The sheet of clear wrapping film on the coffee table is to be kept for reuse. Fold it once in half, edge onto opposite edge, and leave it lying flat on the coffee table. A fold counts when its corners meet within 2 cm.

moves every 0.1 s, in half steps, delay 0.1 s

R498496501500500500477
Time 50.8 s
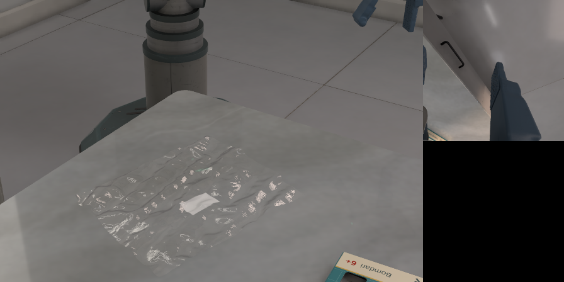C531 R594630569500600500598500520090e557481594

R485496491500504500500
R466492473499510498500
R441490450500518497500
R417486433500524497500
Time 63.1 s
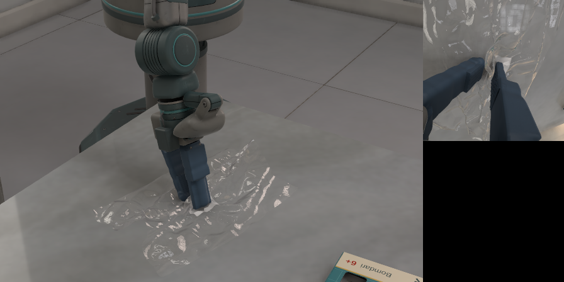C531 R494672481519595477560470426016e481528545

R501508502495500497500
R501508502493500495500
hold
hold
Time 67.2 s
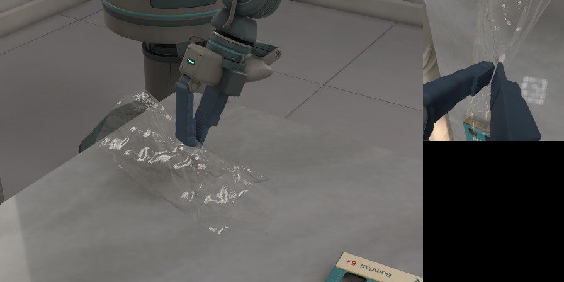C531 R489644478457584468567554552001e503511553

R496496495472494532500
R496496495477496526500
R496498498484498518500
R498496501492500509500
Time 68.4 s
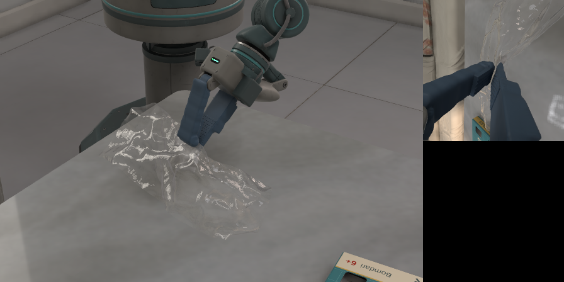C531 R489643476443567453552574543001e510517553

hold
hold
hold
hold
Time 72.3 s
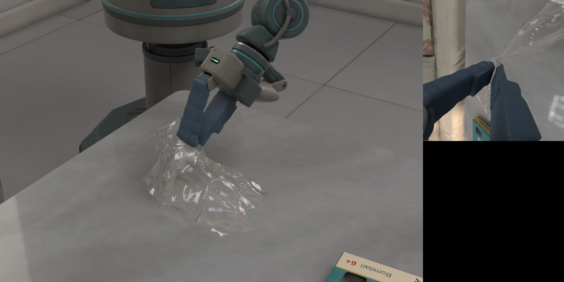C531 R489643477443567452552575542001e511518553

R521518517
R534530527
R541538536
R546540543
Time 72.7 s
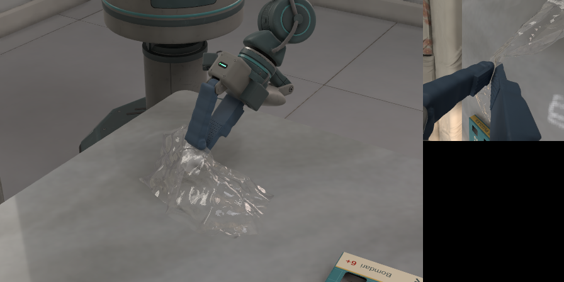C531 R494648481443567452552575542001e516522554

R549538543500498500500
R549536543
R550534542
R549534543
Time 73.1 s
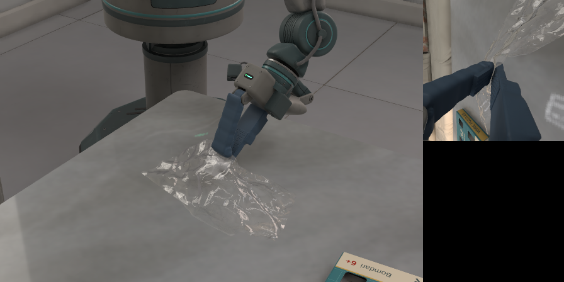C531 R503656488443566452551575543001e523526556

R548536541
R541536536
R535532531
R528528526
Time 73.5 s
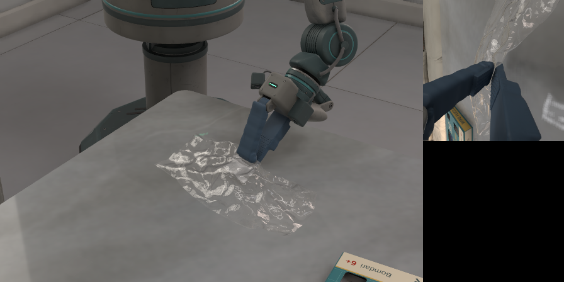C531 R514665498443566452551575543001e533535561

R522522518
R511512511
hold
hold
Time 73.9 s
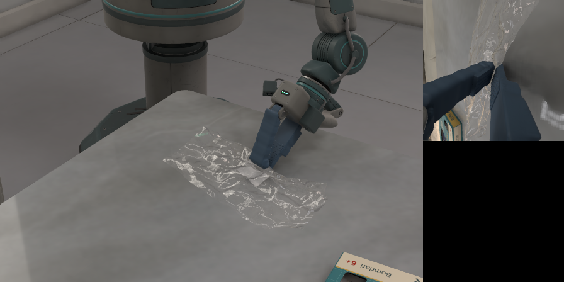C531 R518669501443566452551575543001e536538562

hold
R498498501
hold
R498498501500500500540
R498496501500500500540
R498496501500500500540
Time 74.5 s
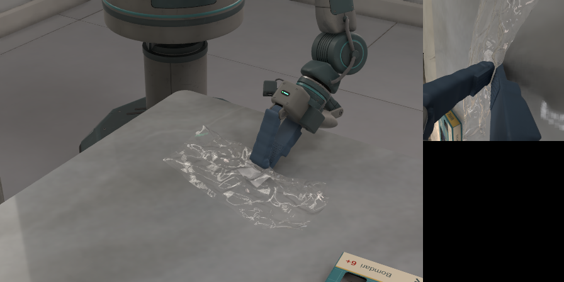C531 R518669501443567452551575543002e536538562

R500498500500500500540
R500498500500500500540
R498498501500500500532
hold
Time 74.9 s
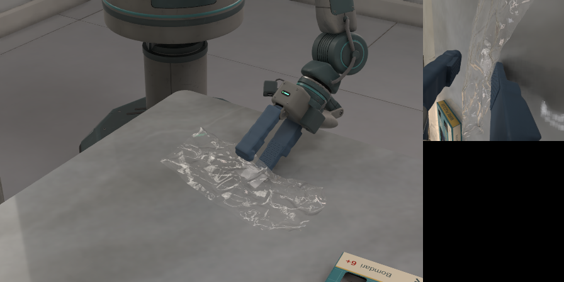C531 R518669501443566452551575543072e536538562

hold
R502496503
R515490513500500497500
R530478525503500495500
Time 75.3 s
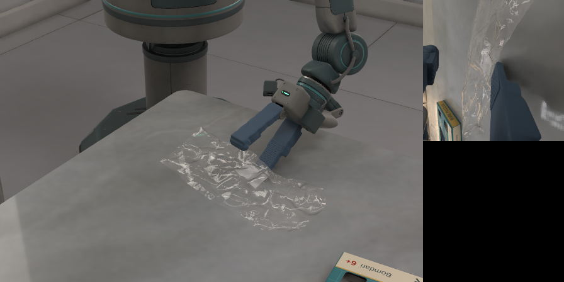C531 R519669502443567452551575543078e537537563

R540454535510500487500
R541432536518502481500
R528418526525502470500
R513418513530500464500
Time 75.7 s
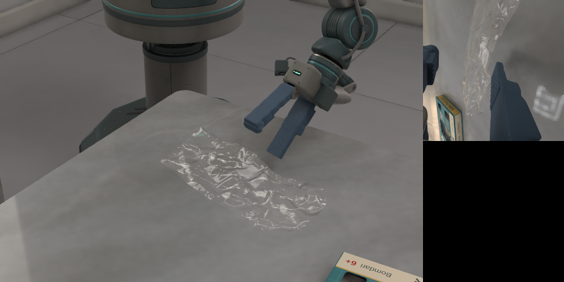C531 R528659508450576459559564549078e536518566

R498434501530500467500
R495454497525500470500
R495466497522500476500
R493470498517500479500
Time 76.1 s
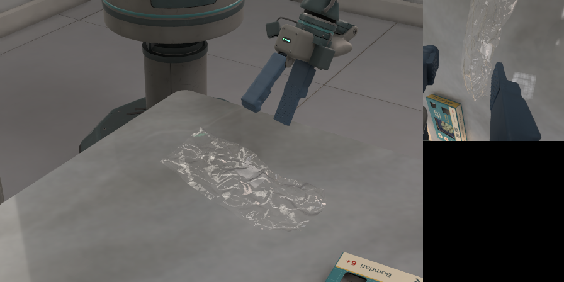C531 R528646509471592475571538559078e523502565

R493480498517502479500
R490486497520502480500
R491488495518500478500
R491488495520498477500
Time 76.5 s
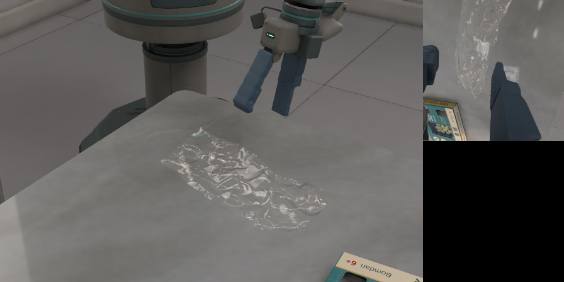C531 R527643508485598488576519562078e514499563

R488494494527500469500
R484498490533500461500
R480500485535500454500
R479500483535500454500
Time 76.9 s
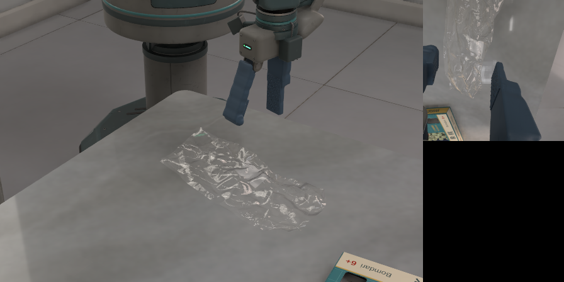C531 R524642505509599508577488563078e501504556

R480502485532500460500
R482502486527500463500
R483502488522500470500
R484502490520500477500
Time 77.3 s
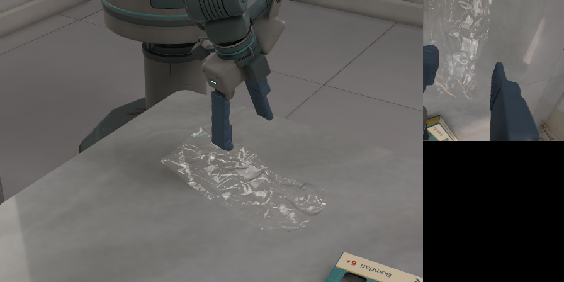C531 R520643502536588530568453556078e488518548

R492502496512500486500
hold
hold
hold
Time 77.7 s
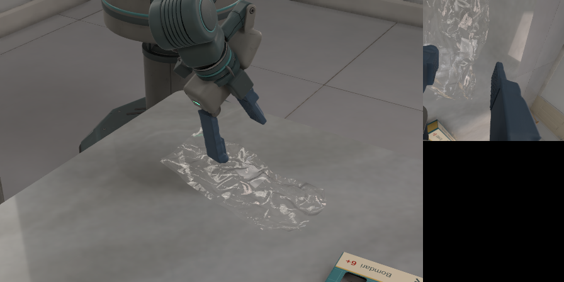C531 R518643501544582536563443553078e485524547

hold
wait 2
R503498500
hold
hold
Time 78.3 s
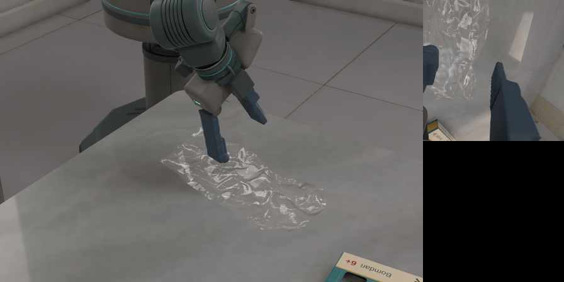C531 R518643500543583536564444553078e486524547

hold
R503528508498498501488
R506560511
R505572509
R501560502
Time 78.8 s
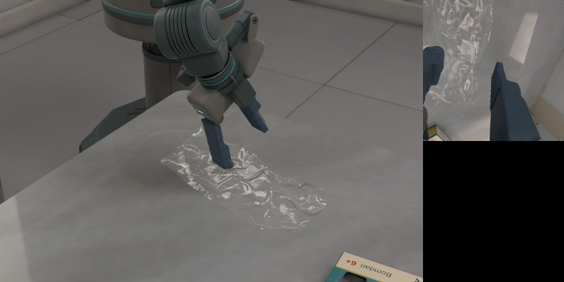C531 R519652502543583536563444554066e487532545

R500546500
R500534500
R500522503
R500512503
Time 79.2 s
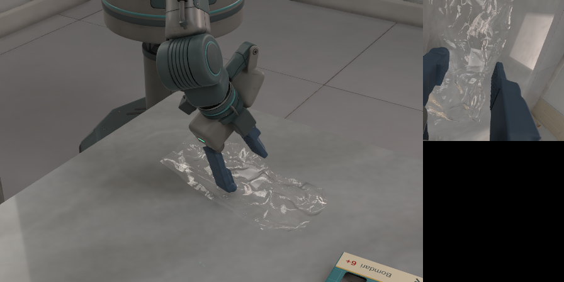C531 R519662502543583536563444554066e487540544

R501504507
R502502516
R502500529
R504500538
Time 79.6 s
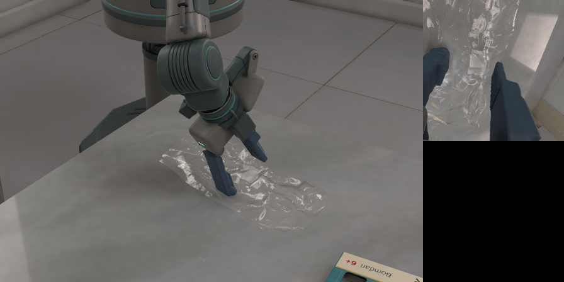C531 R519663503542583535564445554066e487539545

R505500545
R504500548
R504500548
R503500543
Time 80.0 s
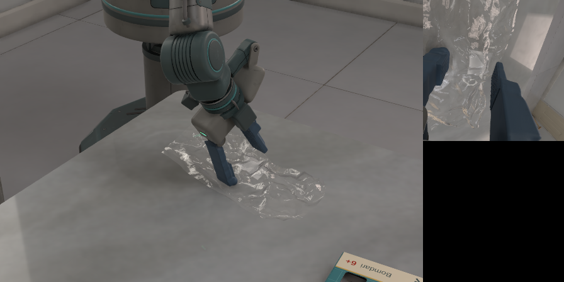C531 R520663512542584535564445554066e488531545

R503500533
R503500523
R501500514
R502500509
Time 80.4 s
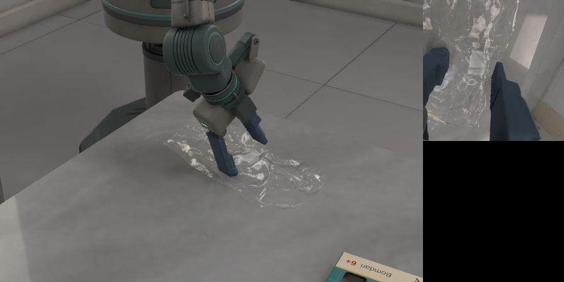C531 R520663518542584535564445554066e488528546

hold
hold
R505510506495500509500
R506520508485500520500
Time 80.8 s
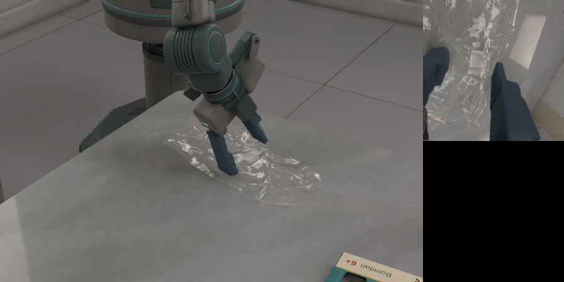C531 R521664518540585533565448555066e490527546

R507522509481500525500
R506524508480500523500
R506524508480500523500
R503524508480500523500
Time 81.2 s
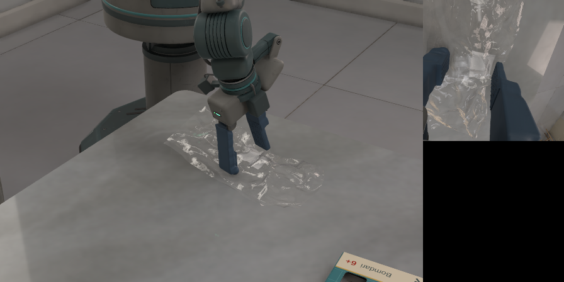C531 R522668519523596519573470561066e499521549

R502524506481500525500
R502522506483500521500
R501514504490500513500
hold
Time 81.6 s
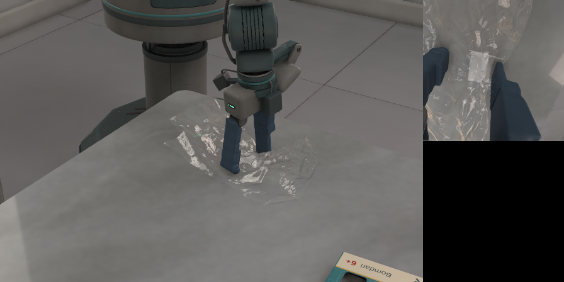C531 R522672519507600506576490564066e507520551

hold
hold
hold
hold
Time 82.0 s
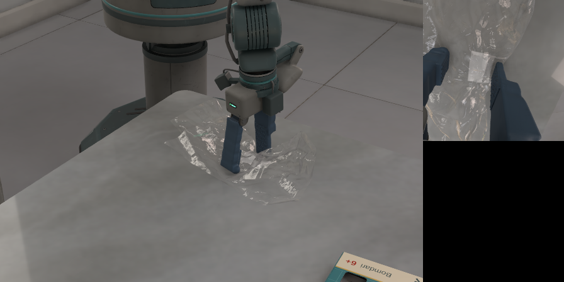C531 R522672519508599507576490564066e507520551

hold
hold
hold
hold
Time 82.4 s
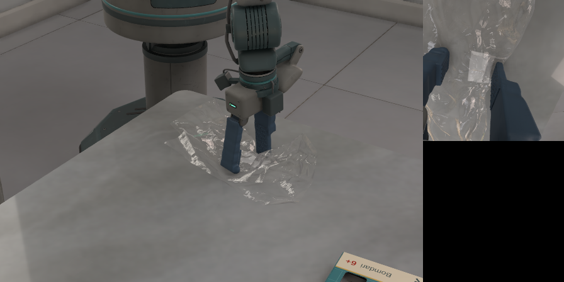C531 R522672519508599507576490564066e507520551

hold
hold
hold
R499504506502494499500
R498504507502486496500
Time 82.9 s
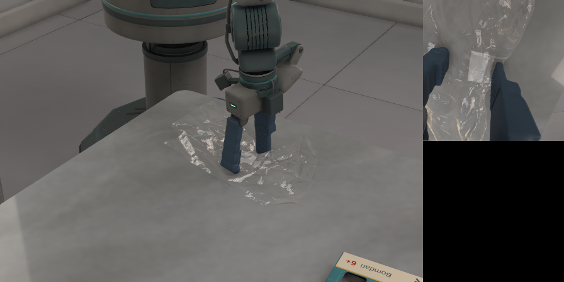C531 R522672519508599507575489565066e507520551

R499504511502478499500
R500504516502468499500
R502502519503462498500
R500502520503462498500
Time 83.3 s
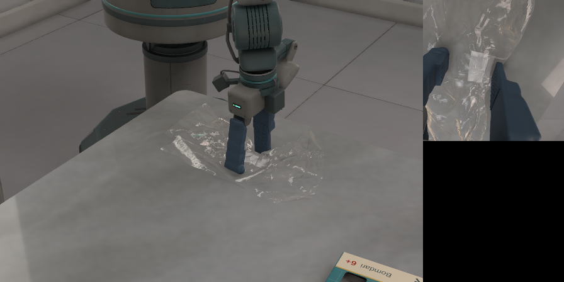C531 R522671522506599509560489579067e507519552

R500502520502462499500
R500502520502462499500
R499502518503464500500
R499502518503464500500
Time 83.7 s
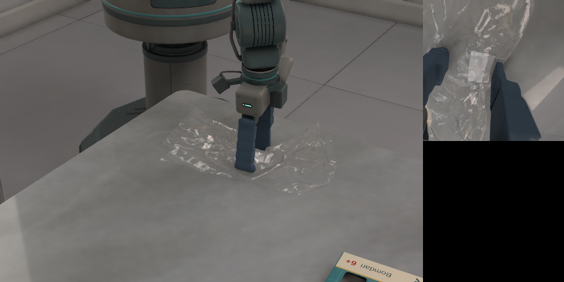C531 R522672525503599510537489592066e509519552

R500502520504462499500
R500502520504462499500
R500502520503462500500
R500502520503462500500
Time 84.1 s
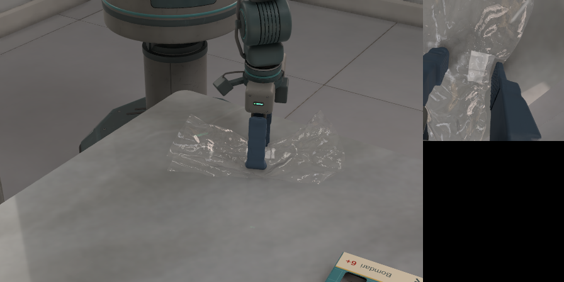C531 R522671528501599511514489598067e510518553

R499502518503462500500
R499502518503462500500
R499502518504462499500
R500502520503462500500
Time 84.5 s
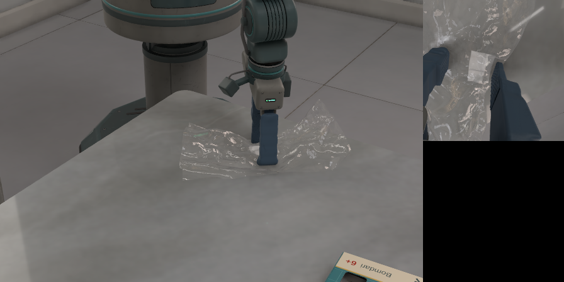C531 R522671531498599511483489598067e513517554

R500502520503462500500
R500502520504462502500
R498502520504462502500
R498502520503462500500
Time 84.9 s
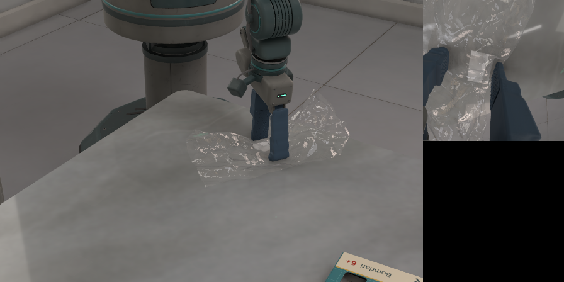C531 R522671534495599510460489591067e515517555

R498502520503462500500
R498502520504464502500
R499502518502464503500
R499502518502462503500
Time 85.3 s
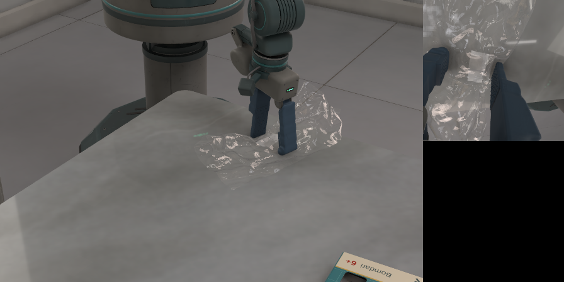C531 R522671537493599508438489578067e517516556

R498502520502464503500
R498502517504468502500
R498502514504474502500
R497502512502478503500
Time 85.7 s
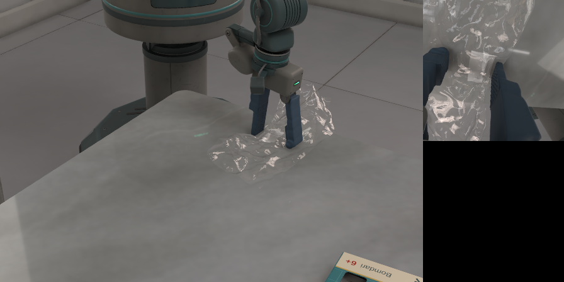C531 R523671540491599506420489559067e519515558

R497502510502486503500
R498502507
R498502504502498503500
hold
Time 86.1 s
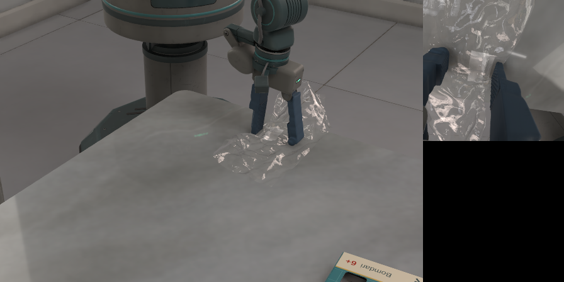C531 R523671541490599506416489554067e520514558

hold
hold
R492504499
R481502492501498502500
R465502482
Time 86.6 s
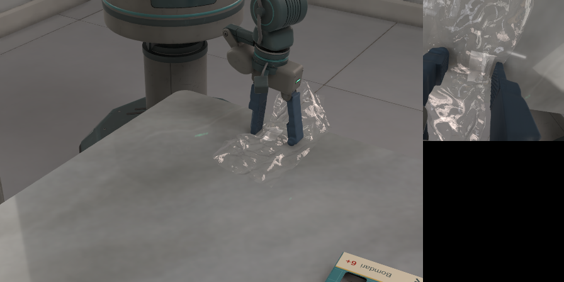C531 R521671540491599506416489553067e518514557

R451502470
R443500463
R441500460
R441500460
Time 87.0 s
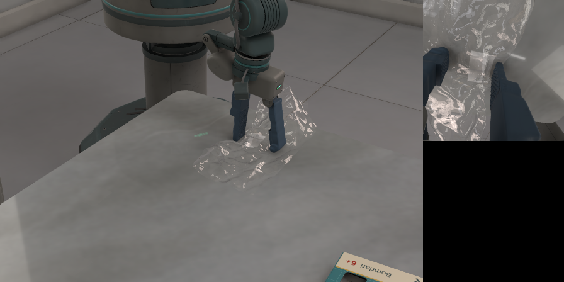C531 R510671533491599506416489553067e509515553

R441500460
R445500462
R450500465
R457500470
